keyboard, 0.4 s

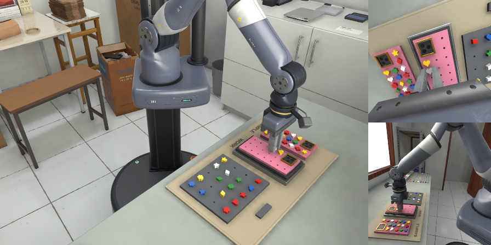R 263 598 699, 1 100 -1, -72 0 -70, 15. Base. Camera 1470, 0 59 81, 100 1 0

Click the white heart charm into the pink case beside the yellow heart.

> d1 r2 x15
